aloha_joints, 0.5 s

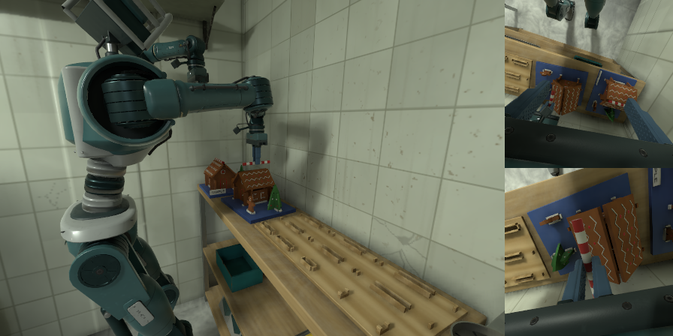R joints 96 0 -101 63 -80 83 -112, 515 43 203, 0 -1 -100, 10 100 -1, 11. L joints -20 141 58 116 -38 88 -120, 308 159 446, 0 0 -100, 0 100 0, 110. Torso joints 451. Base. Camera 19 -768 385, 49 84 -22, 86 -51 0
[-0.355, 2.455, 1.009, 2.020, -0.658, 1.542, -2.096, 1.00, 1.676, 0.001, -1.764, 1.108, -1.390, 1.454, -1.959, 0.10, 0.451, 0.000, 0.000, 0.000]

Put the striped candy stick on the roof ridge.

[-0.355, 2.453, 1.009, 2.021, -0.658, 1.542, -2.097, 1.00, 1.618, -0.162, -1.766, 0.879, -1.408, 1.447, -2.119, 0.00, 0.451, 0.000, 0.000, 0.000]
